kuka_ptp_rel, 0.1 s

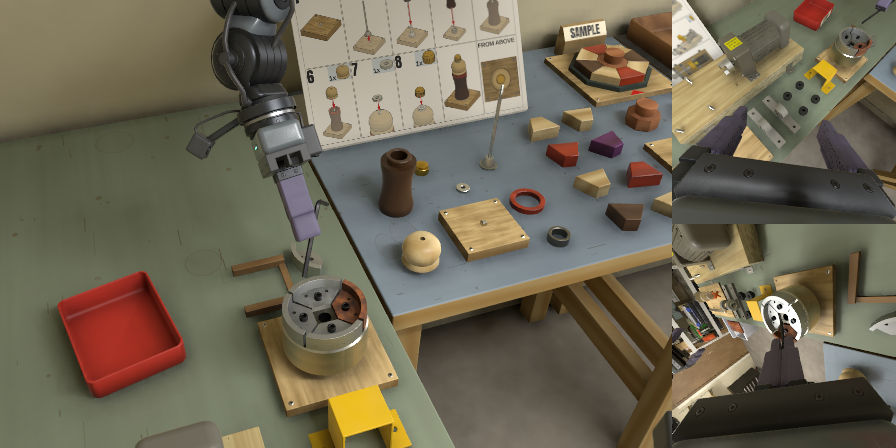R joints 60 73 -70 94 -57 26 -43, 493 -334 160, 17 65 -74, -34 -66 -66, 4. L joints 99 39 -116 90 -26 18 -107, 611 88 214, 25 -65 -72, -96 -25 -11, 94. Torso joints 661. Base. Camera 877 140 705, -50 -55 -66, -74 67 0

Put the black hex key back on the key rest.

R: PTP_REL {A1 -0.87, A2 0.75, A3 -0.86, A4 -1.17, A5 2.60, A6 1.97, A7 -10.15}
R: GRIP(0.0)
